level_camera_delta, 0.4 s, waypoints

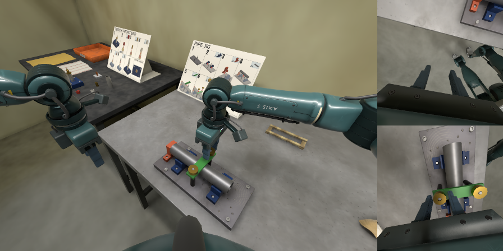R 69 407 339, 0 100 0, -60 0 -80, 38. L -254 350 273, 0 100 0, 76 0 -65, 46. Base. Head 0 41. Camera 1335, 0 66 75, 100 0 0

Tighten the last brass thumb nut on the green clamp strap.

R500500501500504500462 B500500500
